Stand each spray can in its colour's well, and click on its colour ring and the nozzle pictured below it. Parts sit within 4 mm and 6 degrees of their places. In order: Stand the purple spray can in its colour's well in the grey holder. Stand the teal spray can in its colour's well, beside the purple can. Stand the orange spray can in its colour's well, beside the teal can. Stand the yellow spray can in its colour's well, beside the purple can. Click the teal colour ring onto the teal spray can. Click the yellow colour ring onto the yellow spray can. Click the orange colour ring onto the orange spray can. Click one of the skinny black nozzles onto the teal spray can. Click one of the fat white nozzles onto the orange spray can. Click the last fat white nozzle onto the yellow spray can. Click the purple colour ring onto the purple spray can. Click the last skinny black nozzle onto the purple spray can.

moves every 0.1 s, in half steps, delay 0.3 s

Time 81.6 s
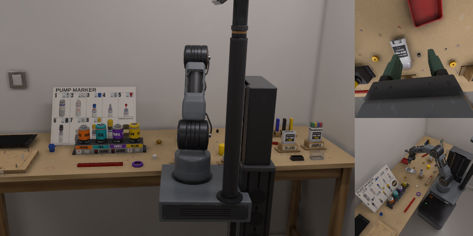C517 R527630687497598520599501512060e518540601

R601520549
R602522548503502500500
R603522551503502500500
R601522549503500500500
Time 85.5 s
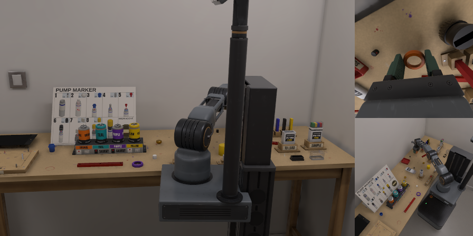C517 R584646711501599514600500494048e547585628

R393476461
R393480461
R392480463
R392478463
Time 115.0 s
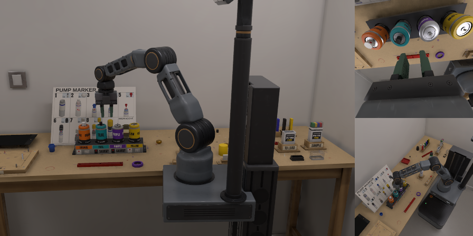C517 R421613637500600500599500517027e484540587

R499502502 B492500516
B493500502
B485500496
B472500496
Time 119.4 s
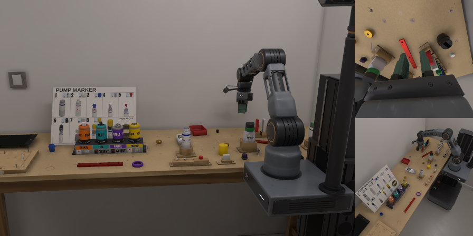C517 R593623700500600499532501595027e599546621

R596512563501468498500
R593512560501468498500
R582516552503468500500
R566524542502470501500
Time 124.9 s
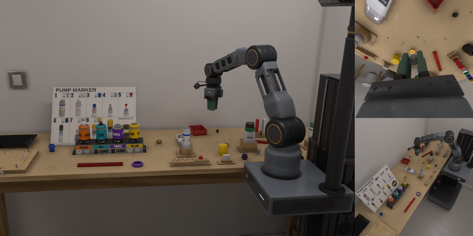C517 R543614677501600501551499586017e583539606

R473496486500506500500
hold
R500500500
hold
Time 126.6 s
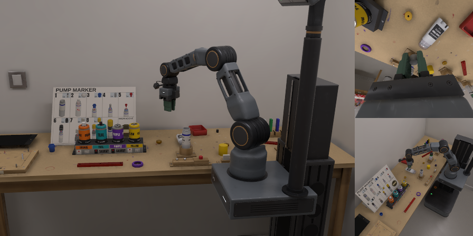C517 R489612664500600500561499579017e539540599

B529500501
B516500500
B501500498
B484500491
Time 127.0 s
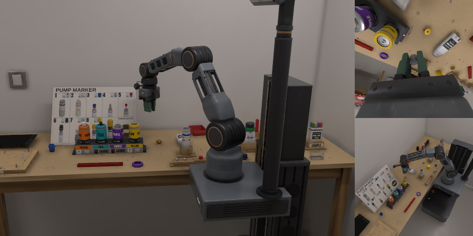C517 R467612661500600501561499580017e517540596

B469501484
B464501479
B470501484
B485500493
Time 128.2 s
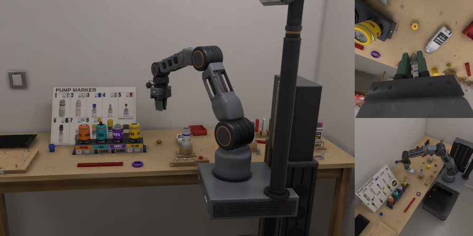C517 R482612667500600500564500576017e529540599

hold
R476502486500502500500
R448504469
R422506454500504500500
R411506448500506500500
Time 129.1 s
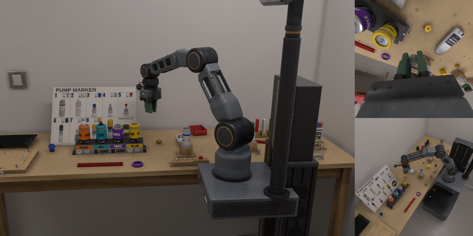C517 R468613658500600501567499574017e523542598

R472502483500502500500
hold
hold
hold
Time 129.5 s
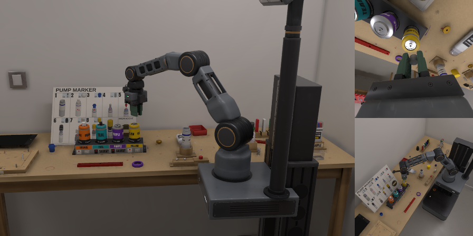C517 R452614649500600500569500573017e516545596

R498508506
R496514512
R495522509
R498526503
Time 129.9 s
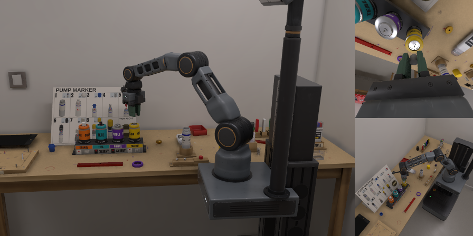C517 R451614649500600500569500572017e515546596

R500526500
R500522500
R500520500
R500518500
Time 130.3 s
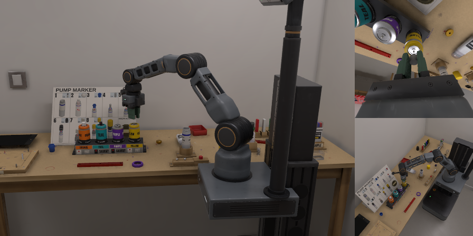C517 R451618650500600500569500572017e514547598

R500516500
R500518500
R500522500
R500530500
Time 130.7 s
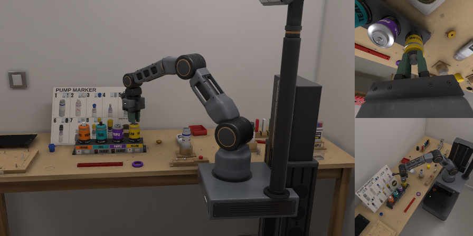C517 R451622650500600500569500572017e513548598

R500534500
R500538500
R500532500
hold
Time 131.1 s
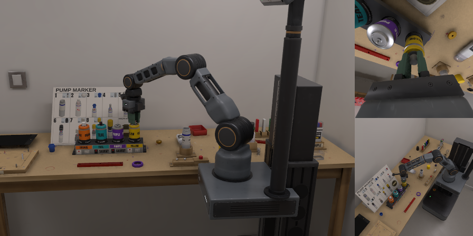C517 R451623650499600501569500572017e513548598

R500522500
R500510500
R500502500
R500494500
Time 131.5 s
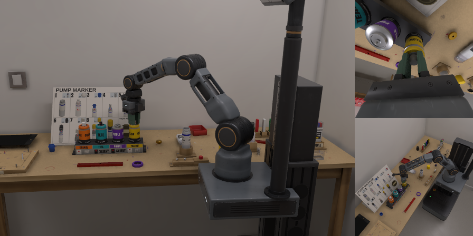C517 R451624650499600501569500572017e513549599

hold
R500494500
R500496500
hold
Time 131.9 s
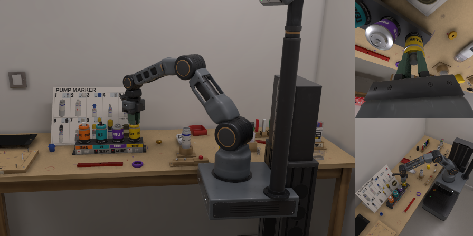C517 R451624650500600500569500572017e513549598

hold
R500502500500500500510
R500504500
R500504500
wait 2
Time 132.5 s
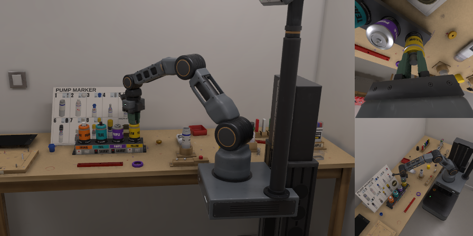C517 R451624650500600500569500572017e513549599

hold
hold
R502474497
R502450491500502500533
R505454474500510500500
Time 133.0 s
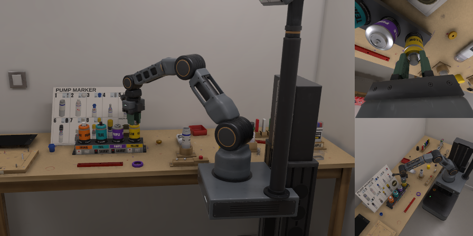C517 R451624650500600500569500572027e513549599

R508482455500520500500
R510516436500530500500
R513540426500536500500
R514556417500538500500
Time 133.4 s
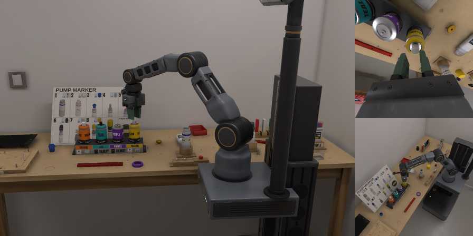C517 R451617647500600500573500569027e515546596

R516560416500538500500
R516558416498538499500
R516558416497538500500
R513556419499536502500
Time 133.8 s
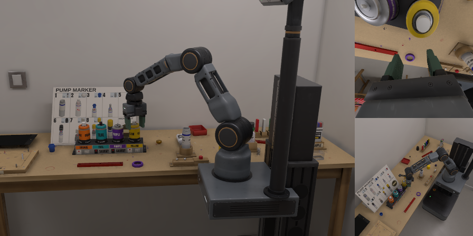C517 R454627629500600501589500545060e518540587

R514552424500534500500
R511540440500526500500
R509530456500520500500
R504516475
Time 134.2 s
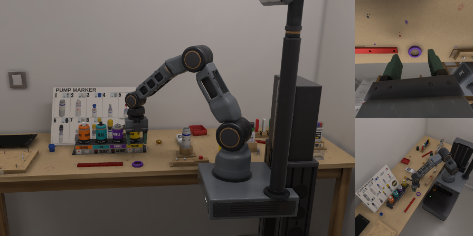C517 R457639612500600500598500520060e518538582

R502506491498504499500
hold
hold
R497520500
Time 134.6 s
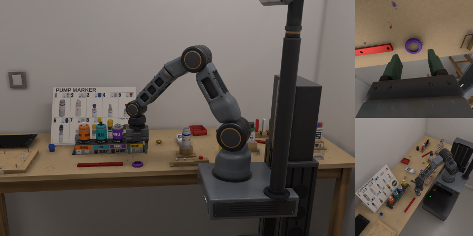C517 R459643605500600500599500511060e518538580

R497540500
R497552500
R500550500
R500544500
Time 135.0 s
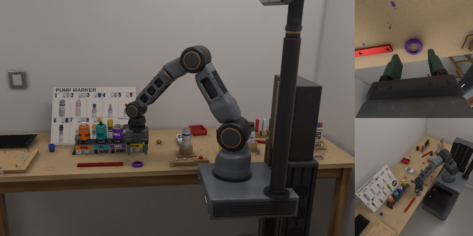C517 R458646606500600500599500511060e517539580

R500538500
R500522500
hold
hold
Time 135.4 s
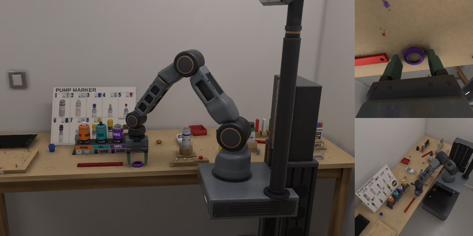C517 R458657606500600500599500511060e510544583

R500500500502500501480
hold
hold
hold
hold
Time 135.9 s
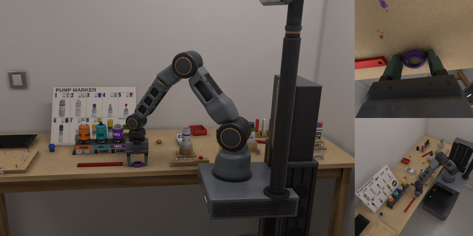C517 R458657606500600500599500511060e510544583

hold
hold
R500500500500500500490
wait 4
R500472500
R499442502
R495414509
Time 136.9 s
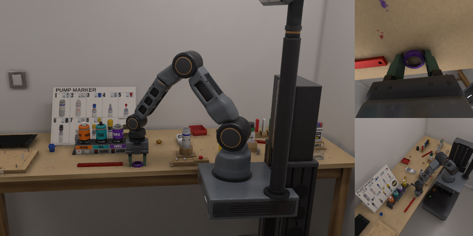C517 R458657606500600500599500511048e510544583

R489404517
R478402534
R470408548498500499500
R459422565
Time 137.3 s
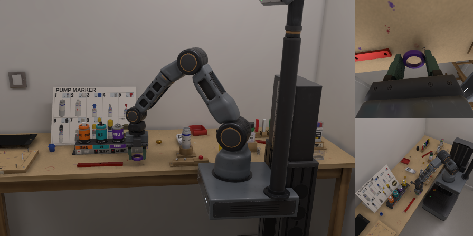C517 R458647606499600501599500511048e515540581

R452438574
R448446582
R446452585
R446454585
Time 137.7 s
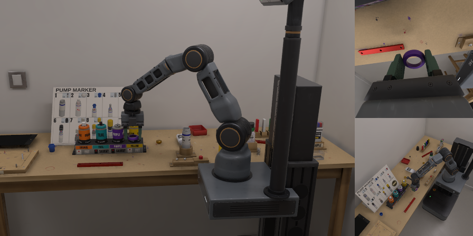C517 R452628616500600500599500511048e519538582

R446456585
R448464582
R455478574
R470508548
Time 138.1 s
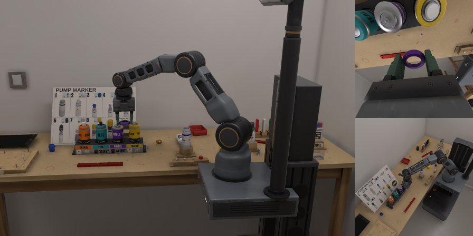C517 R441617633500600499599500511048e511546591

R484530523
R495526506
R499510502
hold
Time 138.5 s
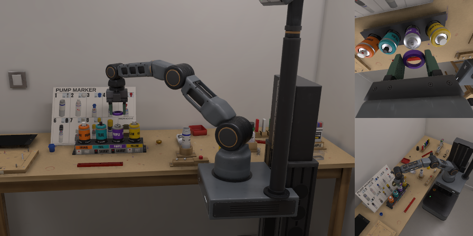C517 R432612648500600499599500511048e502559600

R498500499
R498504499
R500518503
R502532504
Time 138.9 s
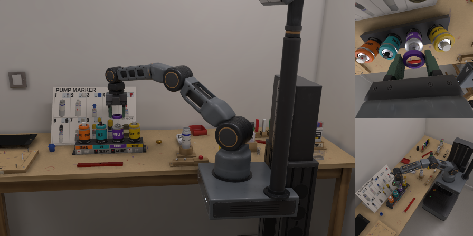C517 R431616648500600500599500511048e501561601

R500538503
R500534500
R500526500
R500520500
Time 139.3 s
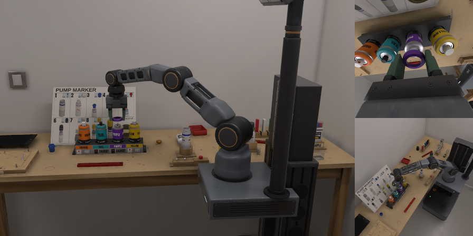C517 R431620649500600500599500511048e501561601

R500516500
R500518500
R500524500
R500530500
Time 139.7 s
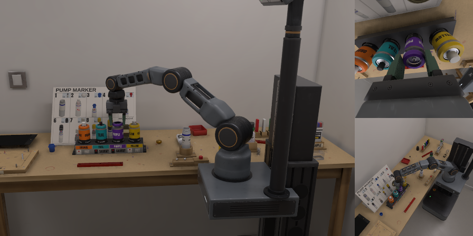C517 R431626649500600500599500511048e500562601

R500538500
R500546500
R500548500
R500542500
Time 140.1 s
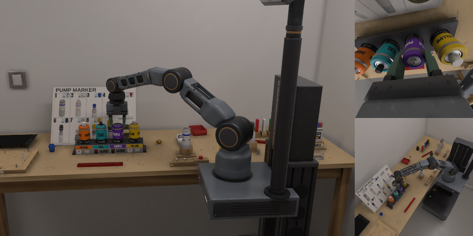C517 R431627649499600501599501511048e500563601

R500530500
R500514500
R500504500
R500494500
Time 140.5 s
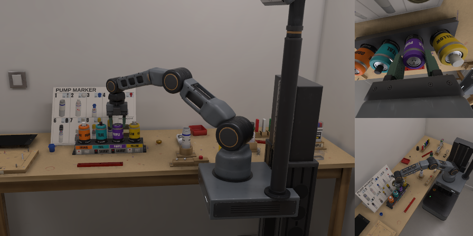C517 R431628649499600501599500511048e500563601

R500492500
hold
hold
hold
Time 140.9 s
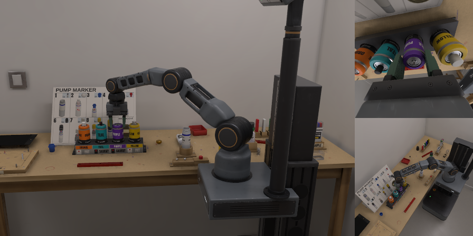C517 R431627649500600500599500511048e500563601

R500502500500500500510
R500504500
R500504500
hold
hold
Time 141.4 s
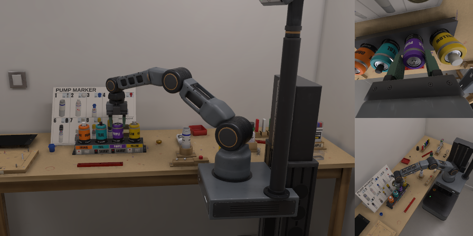C517 R431627649500600500599500511048e500563601

hold
hold
hold
hold
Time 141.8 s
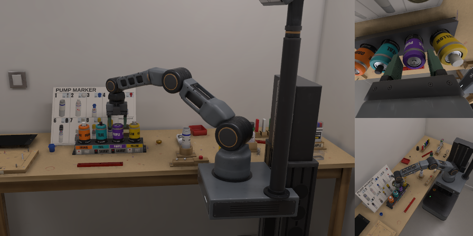C517 R431628649500600500599500511058e500563601

R502474501
R505446504
R521424512
R543426523500500500466
R570450537
R590484548
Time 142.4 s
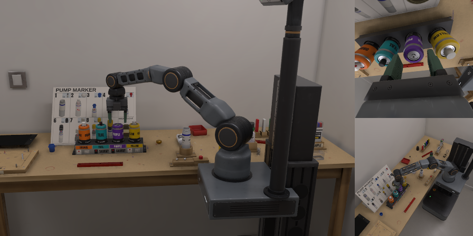C517 R432620649500600500599500511058e501561601

R596510553
R596518553
R594520552
R596520553
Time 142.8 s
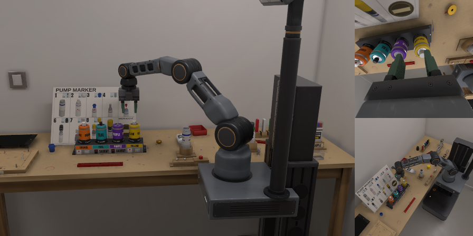C517 R448612658500600500599500511041e509553602

R596520553
R596520553
R594520552
R594520552
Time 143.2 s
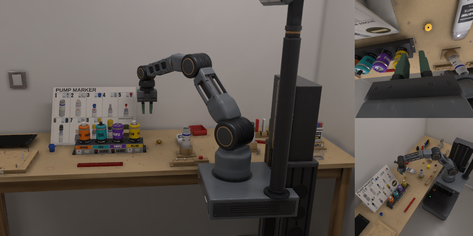C517 R468617669500600500599500511024e519548605

R593520553
R596520553
R596520553
R596520553
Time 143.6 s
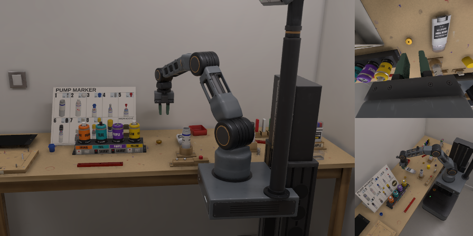C517 R490621681500600500599500511024e529547610

R596520553
R596520553
R596520553
R594520552
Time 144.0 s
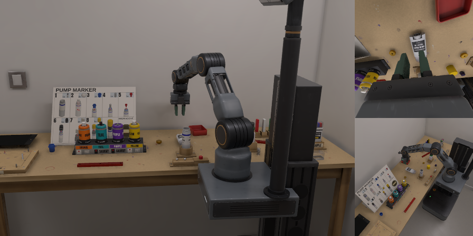C517 R508625691500600500599500511024e534548614

R596520553
R594520552
R596520553
R593522550
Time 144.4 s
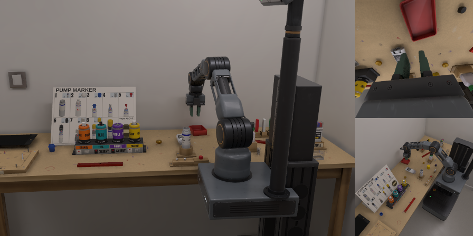C517 R528629702500600499599500511024e542553622

R584528546
R569536539
R544542525
R521544512
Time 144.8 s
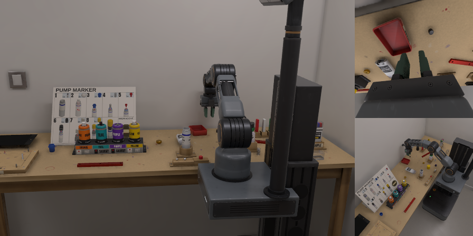C517 R548634713500600499599500511024e550562630

R505528504
hold
hold
hold
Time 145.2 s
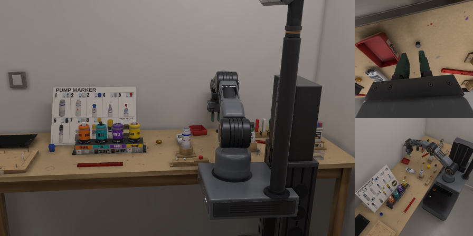C517 R556642717500600499599500511024e555571635

hold
R507518501
R514538501
R516552500
R510552500502500501500
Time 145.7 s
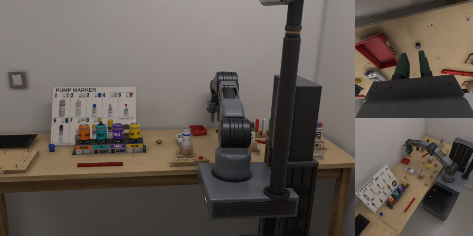C517 R556643717500600500599500511024e554571635

R504546501
R503538500
R500522500
hold
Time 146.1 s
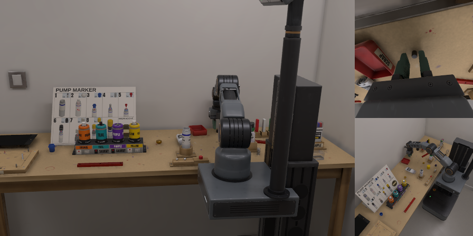C517 R559653717500600500599500511024e556575637

hold
R500500500500500500476
hold
hold
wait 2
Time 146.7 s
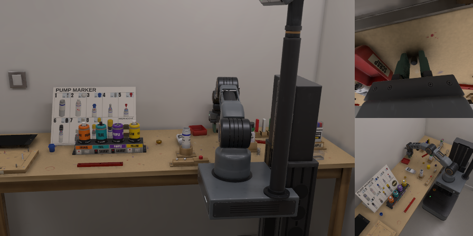C517 R559657717500600500599500511024e556577638

hold
hold
hold
R497472498
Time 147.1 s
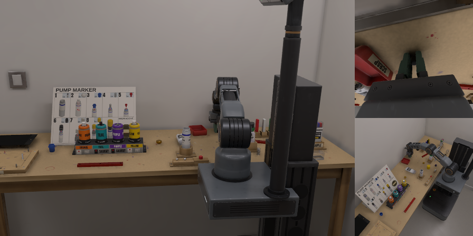C517 R559657717500600500599500511013e556578638

R492444494
R470426484
R445432469
R421446458
R410462452
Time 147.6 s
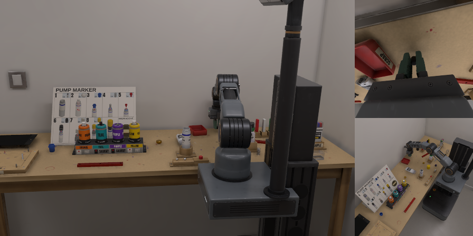C517 R558650716500600501599500511013e556574637

R404470447
R404472447
R404470447
R404472450
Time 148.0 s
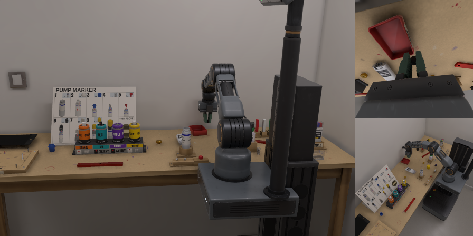C517 R541639708500600501599500511013e549561629

R404472450
R406472448
R406472448
R404472447
